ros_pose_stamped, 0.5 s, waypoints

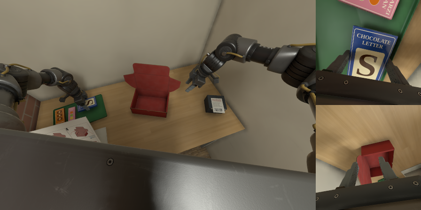R 582 -107 1009, 0 38 -93, -100 0 0, 50. L 478 581 819, 0 0 -100, 85 53 0, 85. Base. Head 8 60. Camera 117 10 1565, 49 7 -87, 14 -99 0
right_pose: {position: {x: 0.5817, y: -0.1066, z: 1.0088}, orientation: {x: -0.693, y: 0.695, z: 0.135, w: 0.135}}
right_gripper: {position: 0.0503}
left_pose: {position: {x: 0.4782, y: 0.5809, z: 0.8193}, orientation: {x: -0.486, y: -0.874, z: -0.001, w: 0.001}}
left_gripper: {position: 0.0848}
base: {forward: 0.0000, left: 0.0000, turn_left: 0.000}
head: {pan: 0.136, tilt: 1.053}

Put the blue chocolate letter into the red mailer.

right_pose: {position: {x: 0.5817, y: -0.1078, z: 1.0085}, orientation: {x: -0.691, y: 0.697, z: 0.134, w: 0.136}}
left_pose: {position: {x: 0.4782, y: 0.5809, z: 0.8493}, orientation: {x: -0.486, y: -0.874, z: -0.001, w: 0.001}}
left_gripper: {position: 0.0831}
